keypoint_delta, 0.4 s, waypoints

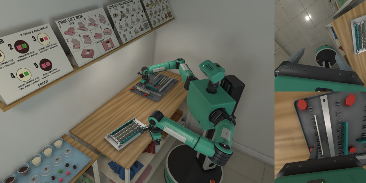R 106 1262 1800, 1 100 -1, 57 0 82, 15. L 124 1009 845, 0 100 0, -25 0 97, 110. Base. Camera 1329, 1 59 81, 100 -2 0

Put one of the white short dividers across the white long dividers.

R500535501499500501498500501 L500500500500500500500500500 B500500500
